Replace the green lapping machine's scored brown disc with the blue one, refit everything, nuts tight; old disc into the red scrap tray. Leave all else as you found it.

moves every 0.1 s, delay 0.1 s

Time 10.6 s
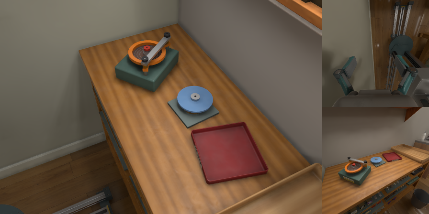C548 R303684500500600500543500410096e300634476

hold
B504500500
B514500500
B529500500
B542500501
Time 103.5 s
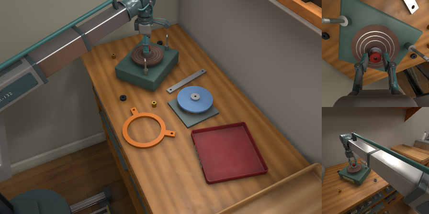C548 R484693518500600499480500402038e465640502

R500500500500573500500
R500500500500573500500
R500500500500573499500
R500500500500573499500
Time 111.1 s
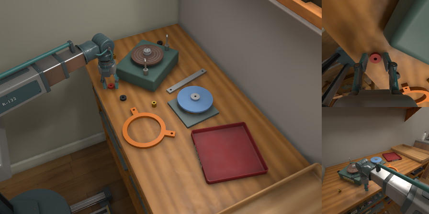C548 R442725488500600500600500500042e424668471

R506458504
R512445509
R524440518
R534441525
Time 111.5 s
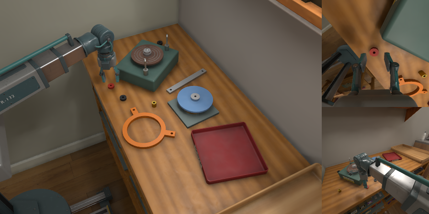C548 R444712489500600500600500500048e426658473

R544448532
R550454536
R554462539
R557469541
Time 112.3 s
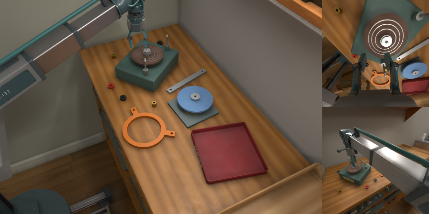C548 R477685513500600500600500500047e459633498

R512514508
R504511503
hold
hold
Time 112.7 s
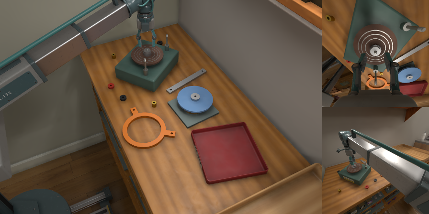C548 R484689518500600500600500500047e466636502

R500501500
hold
hold
hold
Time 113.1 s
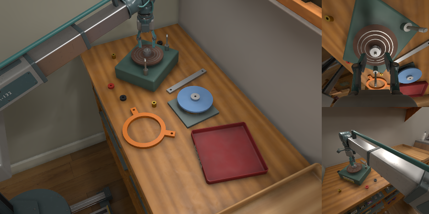C548 R484690518500600500600500500047e466637502

R500511500
R500521500
R500521500
R500513500500500500460
R500506500500500500460
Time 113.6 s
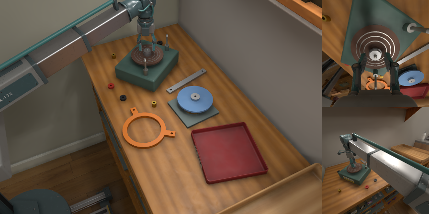C548 R484695518500600500600500500047e466642502

R500503500500500500460
R500501500500500500460
hold
hold
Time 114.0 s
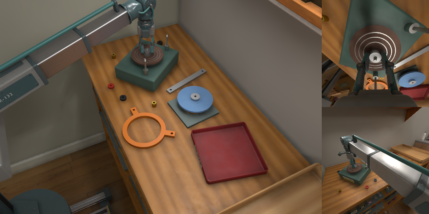C548 R484696518500600500600500500030e466643502

hold
hold
hold
R500495500
R500489500
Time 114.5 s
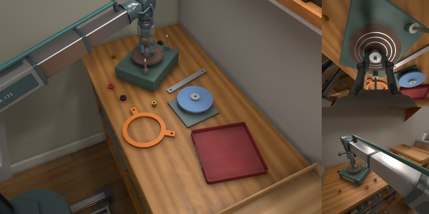C548 R484696518500600500600500500030e466643502

R500481500
R498476500
R489477500
R476483501
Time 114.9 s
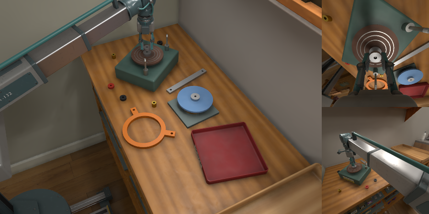C548 R484691518500600500600500500030e466638502

R458495502
R444506503
R435517503
R433525502
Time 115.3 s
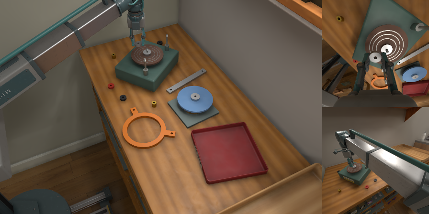C548 R472688519500600500600500500030e454636502

R436532502
R439538502
R445544502
R452550502
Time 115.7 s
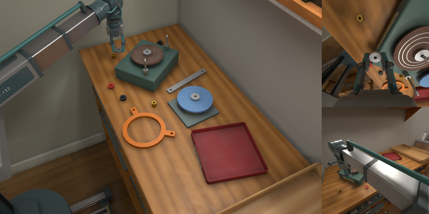C548 R449698520500600500600500500030e432645502

R464552501
R476551501
R488542500
R495530500
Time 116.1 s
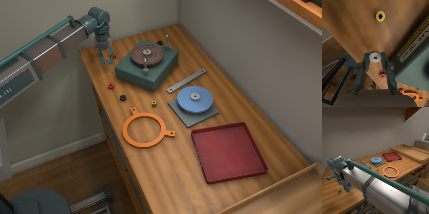C548 R434716520500600500600500500030e419661501

R499518500
R500510500
hold
hold
